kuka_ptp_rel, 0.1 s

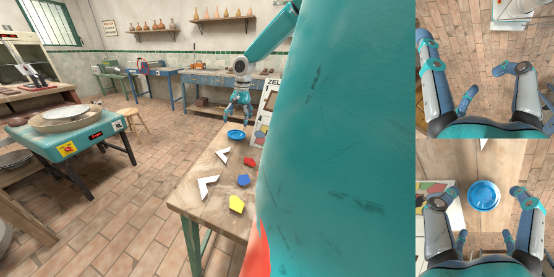R joints 45 97 -91 85 110 -45 30, 293 -650 924, -1 1 -100, 76 -65 -1, 109, tips 0 -61 123, 61 0 123, 0 61 123, -61 0 123. L joints 76 75 -62 133 -81 90 -59, 327 257 1141, 0 1 -100, -70 -71 -1, 36, tips 0 25 111, 95 0 110, 0 -25 111, -96 0 108. Torso joints 577. Base. Head -60 33. Camera 120 -77 1192, 42 -73 -55, -87 -50 0

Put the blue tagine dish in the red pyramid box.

R: PTP_REL {A1 -0.91, A2 -1.02, A3 -0.11, A4 -1.12, A5 0.40, A6 0.92, A7 -0.64}
R: GRIP(109.7)
L: PTP_REL {A1 0.03, A2 -0.06, A3 -0.01, A4 -0.03, A5 0.00, A6 0.03, A7 0.03}
L: GRIP(35.6)
